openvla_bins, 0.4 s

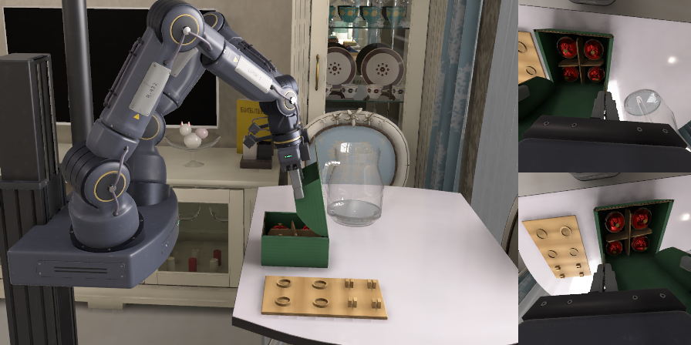R 93 48 1493, 22 94 27, 8 -29 95, 2. L 102 5 1636, 22 94 27, 6 -29 95, 2. Base. Camera 1413, 1 -96 -29

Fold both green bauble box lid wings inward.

106 147 136 124 146 72 0 106 147 135 125 143 72 0 128 128 128
